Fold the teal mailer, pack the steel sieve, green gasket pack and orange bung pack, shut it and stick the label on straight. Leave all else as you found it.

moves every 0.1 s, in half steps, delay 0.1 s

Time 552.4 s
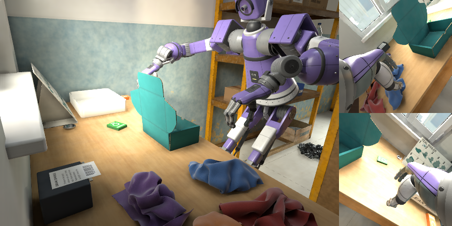C519 R472568550496600497419495442069t515505625i521588626m504588625r487589622e530519632 L559566417490600499598510517044t515482624i521423625m504423625r488423622e662514422

hold
L500500500 B501500501
B508498504
B520495511
B534491520
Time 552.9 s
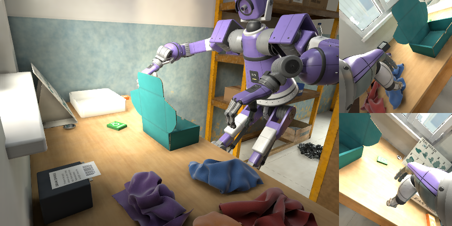C519 R470567548496600496419494441069t515505625i521588626m504588625r487589622e525519629 L558565416490599498598510518044t515482624i521423625m504423625r488423622e660514422

B547489527
B555487530
B558486532
B557486533
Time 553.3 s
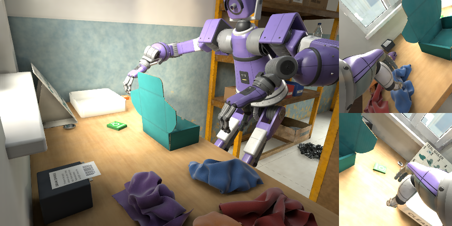C519 R450568529496600496424495435069t515505625i521588626m504588625r487589622e497519613 L548566404490600498596510525044t515482624i521423625m504423625r488423622e649514418

B553488530
B542490524
B531493518
B516496510
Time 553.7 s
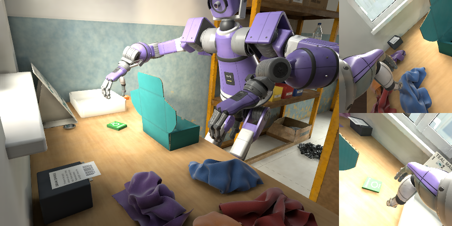C519 R431568507497600496430495429069t515505625i521588626m504588625r487589622e473519597 L539566391491600497594509533044t515482624i521423625m504423625r488423622e640514414

hold
hold
R502498502
hold
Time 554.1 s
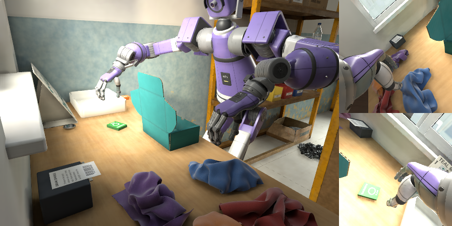C519 R430568504497600496431495428069t515505625i521588626m504588625r487589622e472519596 L539566390491600497593510534044t515482624i521423625m504423625r488423622e640514414

hold
hold
hold
R461512486498506502500
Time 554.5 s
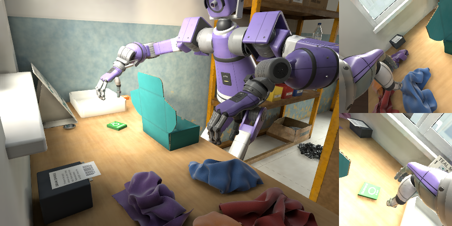C519 R430568504497600496431495428069t515505625i521588626m504588625r487589622e472519596 L539566389491600497593510534044t515482624i521423625m504423625r488423622e639514413

R423524471498512502500
R407530464498514502500
R407528464497514505500
R405530464497514507500
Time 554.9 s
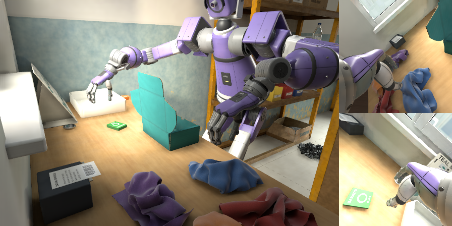C519 R414573498495600495425493434069t515505625i521588626m504588625r487589622e468531582 L539566389491600497593510534044t515482624i521423625m504423625r488423622e639514413

R408528466497514507500
R405530464497514507500
R414526469497514507500
R446516480
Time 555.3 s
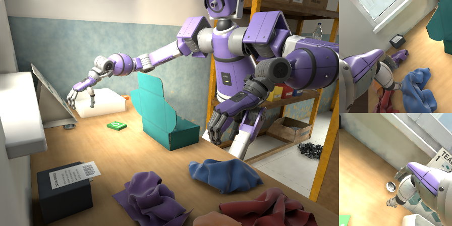C519 R395579490492599493419489442069t515505625i521588626m504588625r487589622e465537564 L539566389491600497593510534044t515482624i521423625m504423625r488423622e639514413

hold
hold
R500500500
R496506499
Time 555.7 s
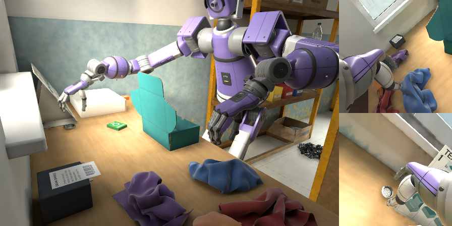C519 R390580489490599493418488444069t515505625i521588626m504588625r487589622e464538562 L539566389491600497593510534044t515482624i521423625m504423625r488423622e639514413

R483536493503500495500
R470568486505500493500
R472572486505500493500
R480560489503500495500
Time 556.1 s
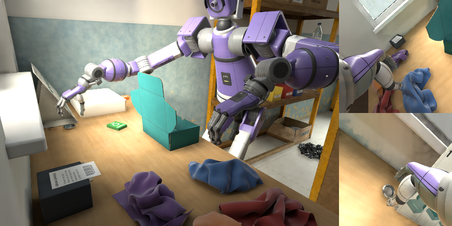C519 R386590487494600495418492443069t515505625i521588626m504588625r487589622e464539552 L539566389491600497593510534044t515482624i521423625m504423625r488423622e639514413

R487542494502502498500
R493532497
R498522498502500500500
R500514498
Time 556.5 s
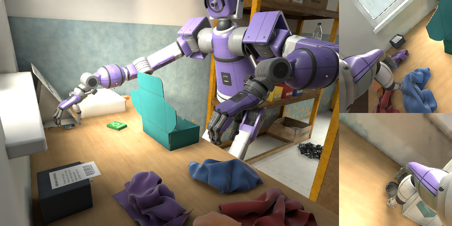C519 R384599486496600497417495444069t515505625i521588626m504588625r487589622e464540545 L539566389491600497593510534044t515482624i521423625m504423625r488423622e639514413

R498504500500500500500
hold
hold
R500500500t500502500i500499500m500497500r500497500
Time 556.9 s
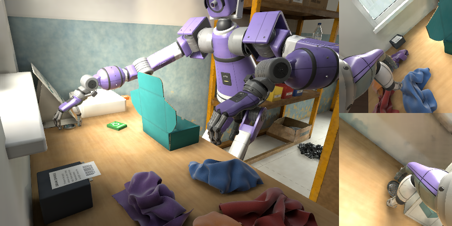C519 R384600486496600497418495444069t515505625i521588626m504588625r487589622e464540545 L539566389491600497593510534044t515482624i521423625m504423625r488423622e639514413

Rt500504500i500497500m500495500r500495500
Rm500495500r500495500
Rt500504500i500497500m500495500r500495500
Rt500504500i500496500m500495500r500495500
Rt500504500m500495500r500495500
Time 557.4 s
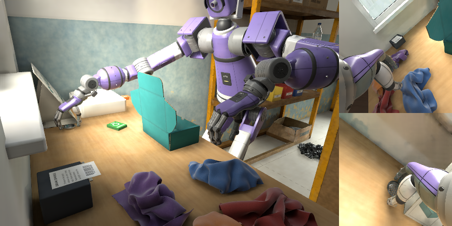C519 R384600486496600497418495444060t515509625i521585626m504582626r487583622e465540545 L539566389491600497593510534044t515482624i521423625m504423625r488423622e639514413

Rt500504500i500496500m500495500r500495500
Rt500504500i500496500m500495500r500495500
R500498500t500499500i500495500m500500499r500495500
R502484502i500495500r500495500
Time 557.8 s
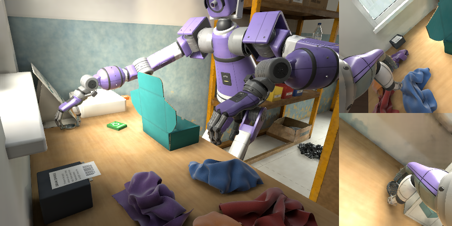C519 R384600486496600497418495444053t515512625i521580626m504578626r487577622e464540545 L539566389491600497593510534044t515482624i521423625m504423625r488423622e639514413

R505466503i500495500r500495500
R509450505t500501500i500499500r500498500e491486536
R517442507t500508499i500497499m500498500
R537430517t500502500i500496500m500499501r500498500
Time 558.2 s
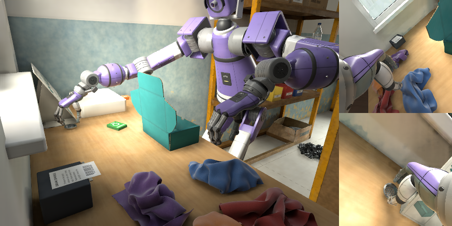C519 R385592487495600497418495444051t515511625i521576626m504579625r487572622e463538552 L539566389491600497593510534044t515482624i521423625m504423625r488423622e639514413

R556428524t500506500i500494500m500496501r500495500
R565438528t500505500m500495500r500495500
R569456528i500494500m500495500r500495500
R573472527t500505500i500494500m500495500r500495500
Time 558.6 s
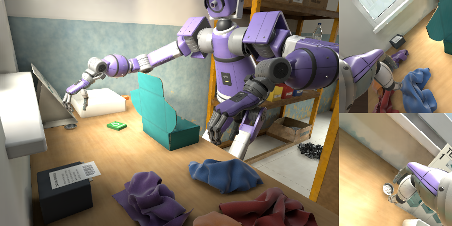C519 R397578492495600497418494444039t515518624i521570626m504574625r487567622e465535569 L539566389491600497593510534044t515482624i521423625m504423625r488423622e639514413

R577478527t500505500i500494500m500495500r500495500
R579484528500498498500i500494500m500495500r500495500
R585486529t500505500i500494500m500495500r500495500
R591488529500496498500t500505500i500494500m500495500r500495500
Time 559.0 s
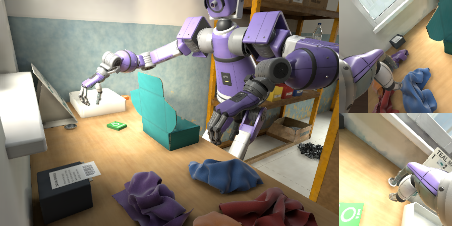C519 R414573498495600497418494443027t515523624i521562626m504568625r487561622e468531583 L539566389491600497593510534044t515482624i521423625m504423625r488423622e639514413

R595490528t500505500i500494500m500495500r500494500e517454560
R598494530t500505500i500494500m500495500r500494500
R598498530502496498500t500505500i500493500m500495500r500494500
R564500519t500505500m500495500
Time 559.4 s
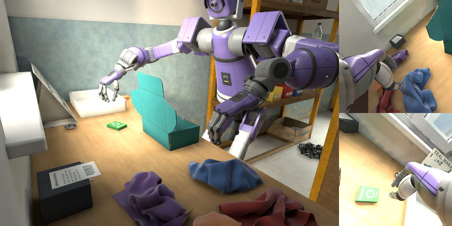C519 R434571504495600497419494442014t516529624i521555626m504562626r487554622e472521596 L539566389491600497593510534044t515482624i521423625m504423625r488423622e639514413

R523500507t499505500m500495500
Rt499505500m500495500
Rt500505500m500494500
Rt500506500m500494500
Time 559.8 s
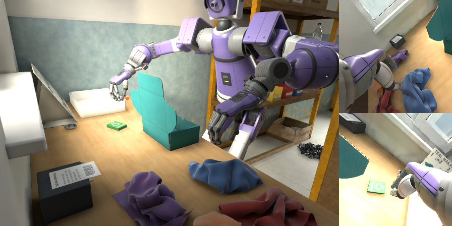C519 R440571506496600497420495441003t515535625i521551626m504556626r487551622e473519597 L539566389491600497593510534044t515482624i521423625m504423625r488423622e639514413

Rt500506500
Rt500506500
R498498500t501507497i500496498m500497498
Rt501509496i499494497
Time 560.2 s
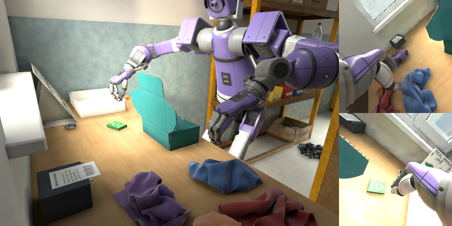C519 R440571506496600497420495441000t515541625i521552626m504551626r487551622e473519597 L539566389491600497593510534044t515482624i521423625m504423625r488423622e639514413

Rt501513495i499491497m500496498
Rt502517494i499490496m500496498
Rt502516494
R475502496498502500500t502513495i499492497m500498499r500501500
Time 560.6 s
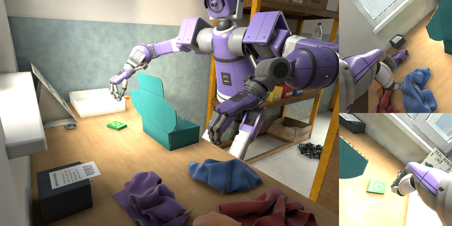C519 R439571506496600497420495441000t514543624i521550625m504549624r487551622e473519597 L539566389491600497593510534044t515482624i521423625m504423625r488423622e639514413

R431504488498502502500t502503498i500503500m500504500r500505500
R402506483499502504500t502498500i500505501m500505501
R392510480497504505500t501490500i500512500m500508500r500510500
R397514477t501496501i500501499m500505501r500503500
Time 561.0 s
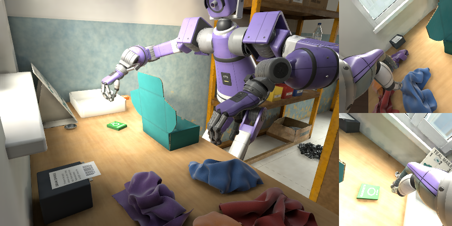C519 R424572503494600496419493442000t514540624i521551626m504553625r487556622e470527590 L539566389491600497593510534044t515482624i521423625m504423625r488423622e639514413

R403518472498502502500t501492500i499505498m500508500r500506500
R410522469t500497501i500505500m500503501r500501500
R416526468t500492500i500512501m500507500r500507500
R422534463500502502500t500497500i500507501m500503500r500503500
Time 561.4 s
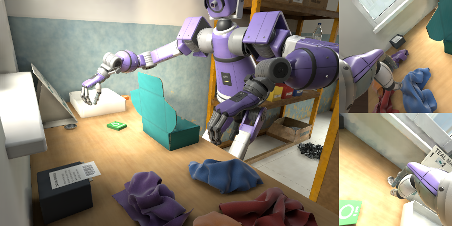C519 R404576497494600495418492443012t515533624i521558625m504561625r487561622e466535575 L539566389491600497593510534044t515482624i521423625m504423625r488423622e639514413

R423546457502502500500t500493500i500508500m500508500r500507500
R433558458504500497500t500489500i500511500m500511500r500510500
R446572464506500497500t500484500i500515500m500514500r500513500
R462572474504500497500t500482500i500517500m500515500r500517500
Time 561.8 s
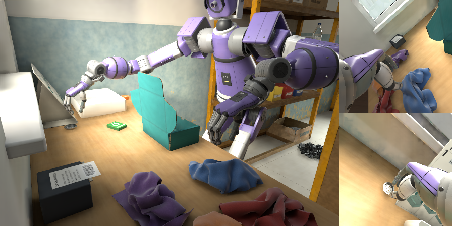C519 R389587489497600497418496443033t515523625i521571626m504571625r487571622e464538554 L539566389491600497593510534044t515482624i521423625m504423625r488423622e639514413

R479558485504500497500t500483500i500516500m500516500r500517500
R493536495
R498516500
hold
